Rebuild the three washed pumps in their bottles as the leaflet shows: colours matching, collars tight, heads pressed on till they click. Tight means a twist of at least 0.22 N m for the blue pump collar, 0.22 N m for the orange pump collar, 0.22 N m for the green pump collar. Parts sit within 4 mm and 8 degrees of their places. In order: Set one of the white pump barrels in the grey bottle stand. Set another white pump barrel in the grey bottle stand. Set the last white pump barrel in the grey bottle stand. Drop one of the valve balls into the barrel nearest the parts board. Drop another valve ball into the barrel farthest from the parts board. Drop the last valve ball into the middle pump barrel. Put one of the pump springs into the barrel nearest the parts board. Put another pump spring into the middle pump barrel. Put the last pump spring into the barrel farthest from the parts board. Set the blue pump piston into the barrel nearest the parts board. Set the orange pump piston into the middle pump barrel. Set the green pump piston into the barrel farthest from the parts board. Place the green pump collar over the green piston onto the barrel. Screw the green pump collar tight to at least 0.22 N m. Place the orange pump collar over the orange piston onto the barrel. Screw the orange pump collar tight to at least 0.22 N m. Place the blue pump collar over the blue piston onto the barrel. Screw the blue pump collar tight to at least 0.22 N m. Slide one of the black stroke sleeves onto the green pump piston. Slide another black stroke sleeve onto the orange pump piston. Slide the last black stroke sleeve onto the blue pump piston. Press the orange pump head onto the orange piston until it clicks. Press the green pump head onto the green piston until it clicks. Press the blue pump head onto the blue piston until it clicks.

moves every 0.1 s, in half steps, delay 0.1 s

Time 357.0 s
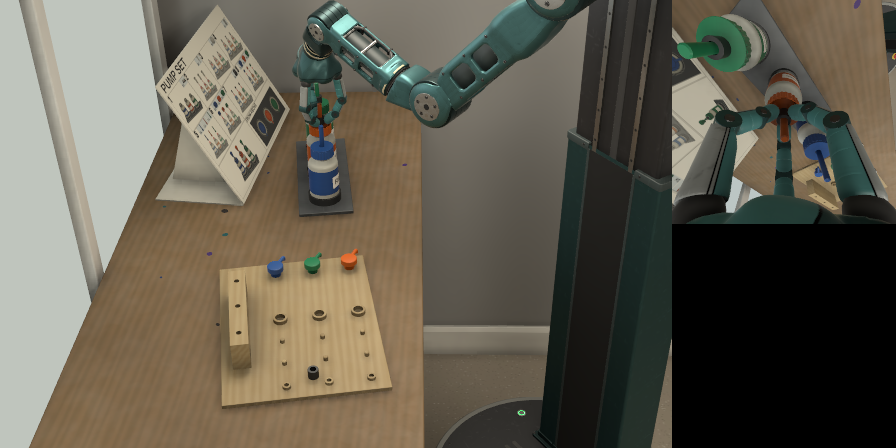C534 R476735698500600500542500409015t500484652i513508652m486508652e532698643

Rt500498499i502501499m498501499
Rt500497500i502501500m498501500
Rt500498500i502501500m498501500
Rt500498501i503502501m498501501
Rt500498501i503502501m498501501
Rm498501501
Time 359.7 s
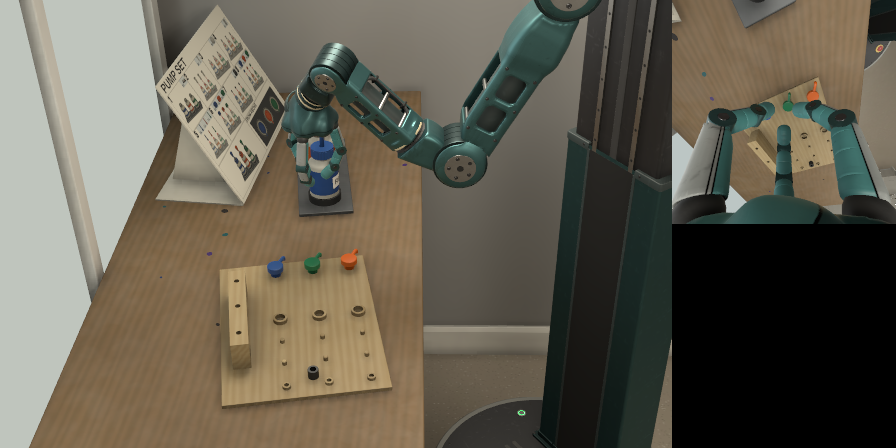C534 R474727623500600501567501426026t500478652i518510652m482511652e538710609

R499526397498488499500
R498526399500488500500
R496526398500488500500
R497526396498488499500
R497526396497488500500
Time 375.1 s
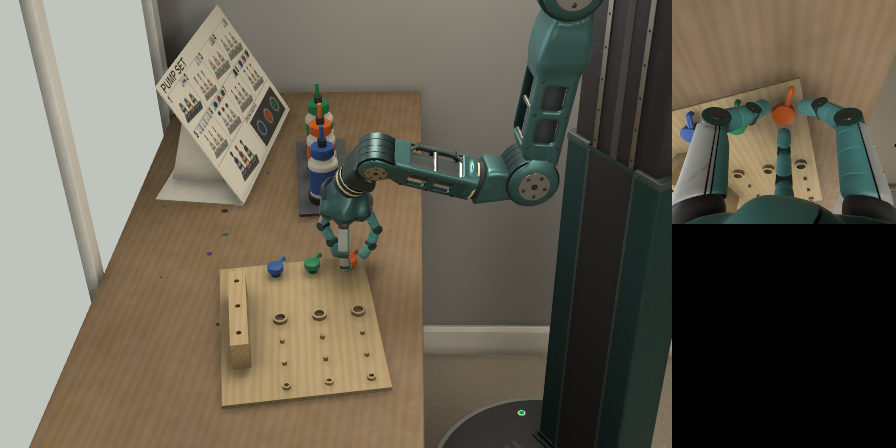C534 R488763615500600500578500437039t500472653i524514653m476514653e566718607

R502506501
hold
R500500500
Rt500503500i496498500m503498500
Rt500509500i492495500m508495500
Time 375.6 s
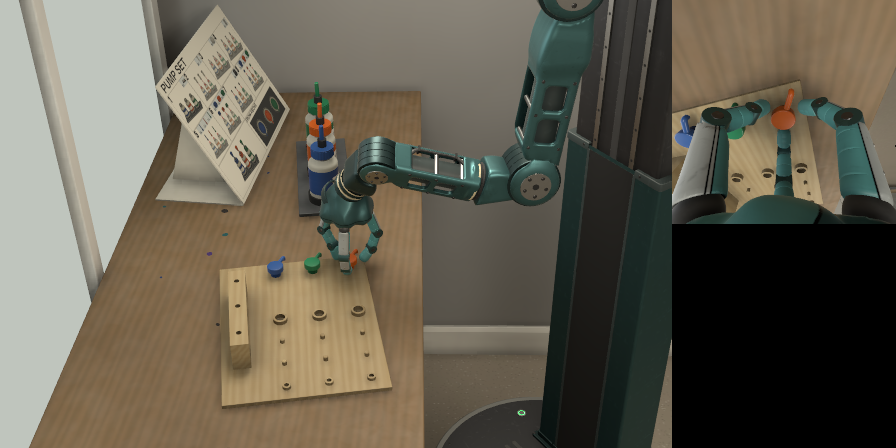C534 R488764615500600500578500437039t500472653i524514653m476514653e567718608

Rt500504499i495497498m505497498
Rt500514494i483490491m517490491
Rt500506498i493496497m507496497
Rt500517493i480488490m520488490
Rt500527485i468481477m532482478
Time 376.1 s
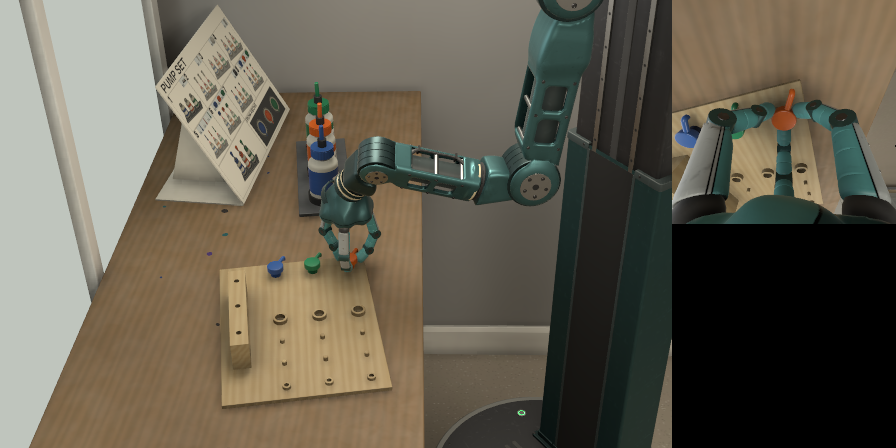C534 R488764615500600500578500437025t500479652i518510652m482510652e567718608

Rt500530482i463479471m536479472
hold
hold
R501476506500502500500
R499450514500506500500
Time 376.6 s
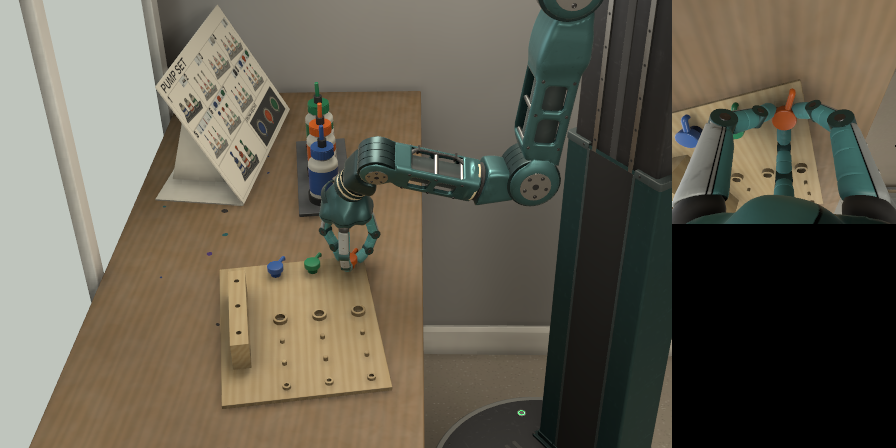C534 R488763615500600500578500437022t500481651i517510652m483510651e567718608

R499436539500516500500
R498428563501526498500
R496428579501532498500
R494434582500534500500
R495436584500534500500
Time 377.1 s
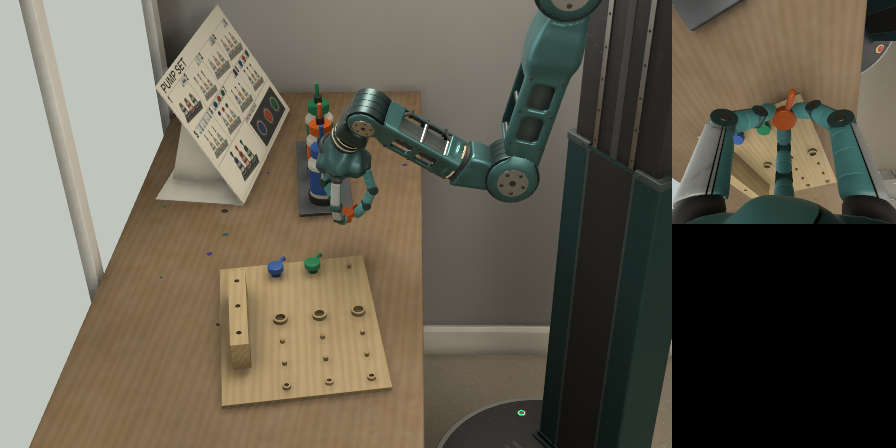C534 R488745630500600500562500422022t500481651i517510652m483510651e559717609

R495436584501534498500
R494438585501534498500
R492440584501534498500
R490442587501534498500
R488444590500534500500
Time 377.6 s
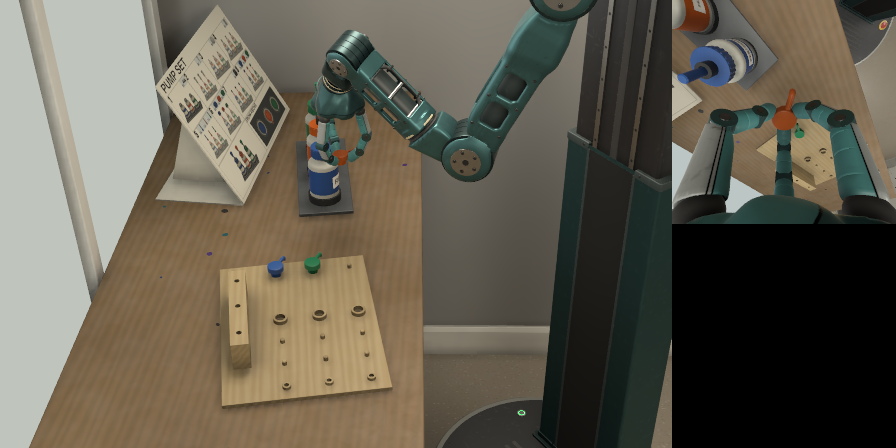C534 R485726656500600500531500405022t500481651i517510652m483510651e539710621

R485448591500534500500
R483450590503534500500
R481454593503534500500
R478458593500532500500
R475462594500532500500
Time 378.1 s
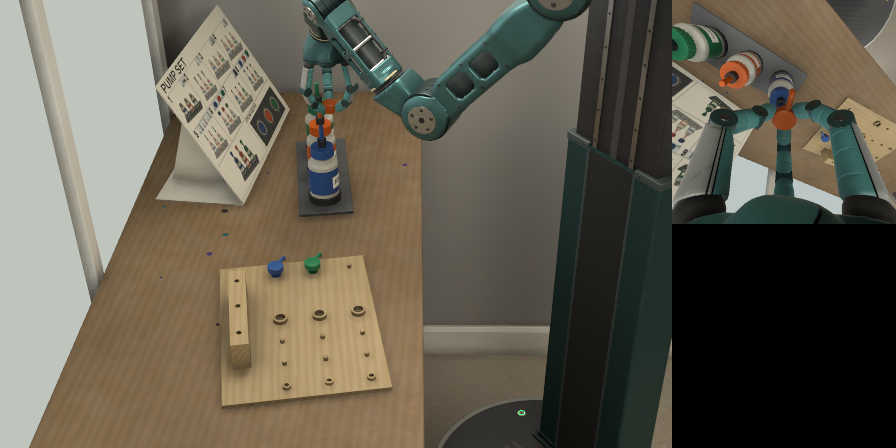C534 R481714679500600500502500400022t500481651i517510652m483510651e528699634

R475470588502530501500
R481492566502522501500
R489510539502512501500
R495512516502506501500
R498506506
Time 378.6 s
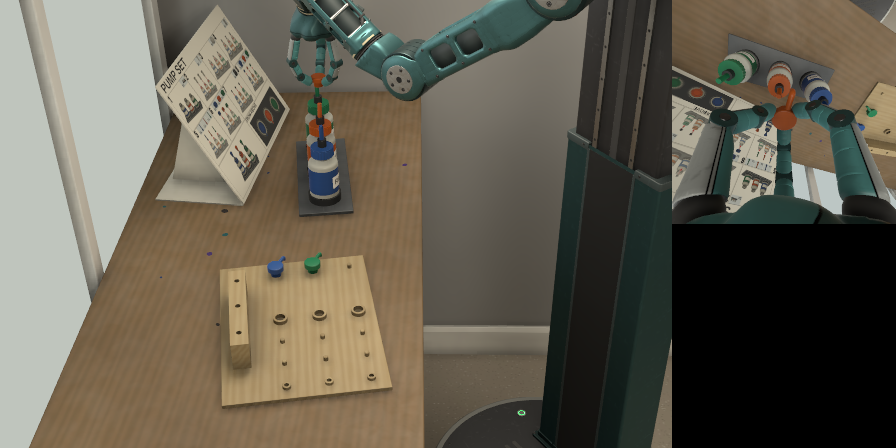C534 R476711697500600499481499402022t500481651i517510652m483510651e520686647

hold
R499502502
hold
R500500500
hold
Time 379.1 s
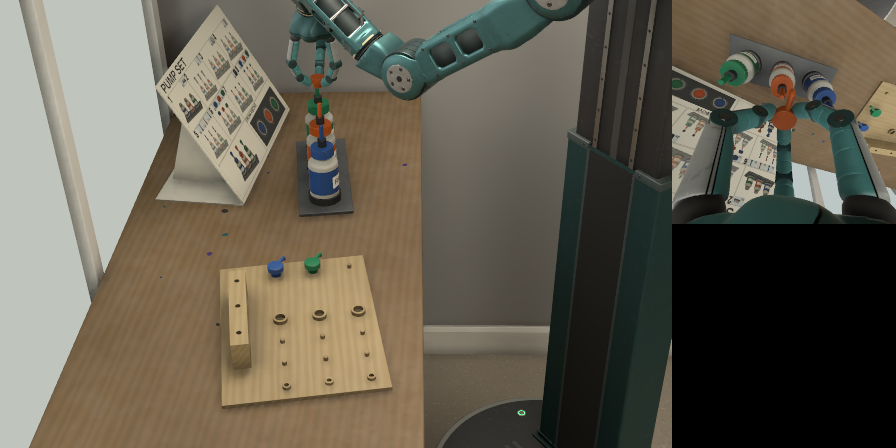C534 R476712697500600500481500402022t500481651i517510652m483510651e520686647

hold
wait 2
R500518503
R502536504
R502540504
R500536503
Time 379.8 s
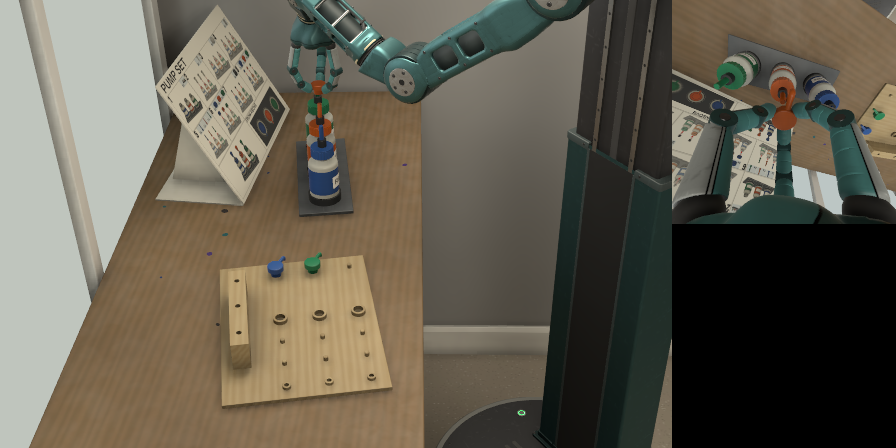C534 R476718698500600500481500402022t500481651i517510652m483510651e522688646

R500536500
R501532498500502500500
R500520500
hold
hold
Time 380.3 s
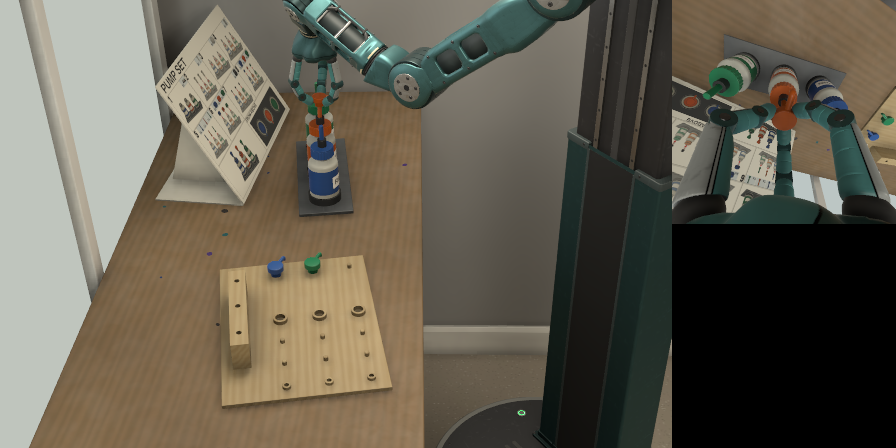C534 R476723698499600500480500402022t500481651i517510652m483510651e523690645

hold
R500516497
R500524497
R502530497
R502534497
